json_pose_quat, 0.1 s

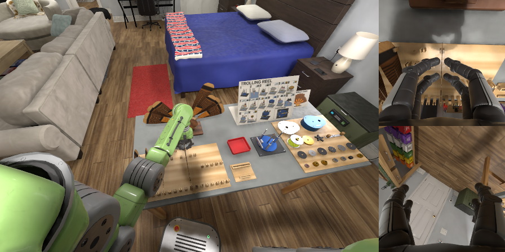R 180 -760 276, 11 -63 -77, 63 64 -44, 126, tips 18 -74 147, 18 74 147, -18 74 147, -18 -74 147. L 508 128 89, -7 -3 -100, 37 -93 0, 7, tips 18 12 147, 18 -11 147, -18 -11 147, -18 11 147. Base. Head 12 52. Camera 106 13 803, 60 13 -79, 21 -98 0
{"right": {"position": [0.180, -0.760, 0.276], "rotation": [0.164, 0.300, 0.891, -0.300], "gripper": 0.126, "thumb": [0.018, -0.074, 0.147], "index": [0.018, 0.074, 0.147], "middle": [-0.018, 0.074, 0.147], "ring": [-0.018, -0.074, 0.147]}, "left": {"position": [0.508, 0.128, 0.089], "rotation": [0.006, 0.981, 0.190, -0.036], "gripper": 0.007, "thumb": [0.018, 0.012, 0.147], "index": [0.018, -0.011, 0.147], "middle": [-0.018, -0.011, 0.147], "ring": [-0.018, 0.011, 0.147]}, "base": [0.000, 0.000, 0.000], "head": [0.208, 0.906]}

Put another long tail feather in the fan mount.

{"left": {"position": [0.509, 0.128, 0.088], "gripper": 0.006, "thumb": [0.018, 0.011, 0.147], "middle": [-0.018, -0.012, 0.147], "ring": [-0.018, 0.012, 0.147]}, "head": [0.207, 0.906]}
